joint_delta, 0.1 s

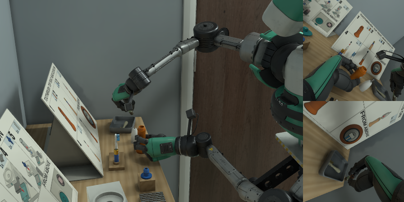R joints 113 53 -121 95 48 -87 59, 555 -415 82, -27 -58 -77, 91 -41 -1, 5, tips 15 30 124, 24 51 125, 6 51 126, -11 43 56, -22 42 51. L joints 36 7 -70 95 -43 -53 156, 506 -190 53, 50 -84 -21, -86 -52 0, 20, tips 18 -26 124, 25 -61 126, 5 -61 125, -10 -43 56, -22 -42 51. Torso joints 223. Base. Camera 536 848 562, -6 -94 -34, -100 6 -1

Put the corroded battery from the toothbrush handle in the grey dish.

R492497499497496504506495t500510497i499495498m500495498r500499500l501500500 L500500500498499501501485t503458481i494526488m500515493r500500500l500500500 B500500500
